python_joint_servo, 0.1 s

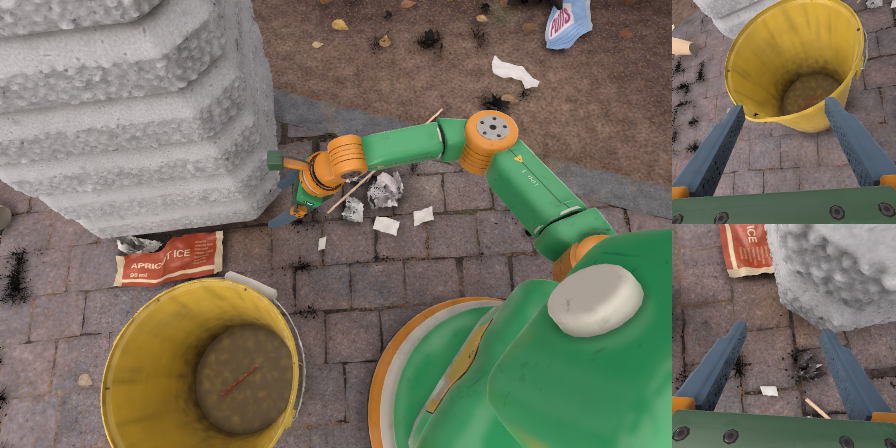R joints 83 32 -85 82 -108 56 24, 527 -68 164, 50 31 -81, 50 -87 -3, 73. L joints 101 123 -54 112 132 -90 131, 256 328 364, 67 -39 -63, -68 -68 -29, 80. Torso joints 15. Camera 227 98 846, 25 -27 -93, -79 -62 -4
right.servo_j([1.450, 0.559, -1.489, 1.428, -1.889, 0.978, 0.414])
right.gripper.move(0.073)
left.servo_j([1.764, 2.146, -0.948, 1.946, 2.302, -1.572, 2.288])
left.gripper.move(0.080)
torso.move(0.015)

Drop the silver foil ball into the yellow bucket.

right.servo_j([1.363, 0.592, -1.501, 1.317, -1.848, 0.896, 0.245])
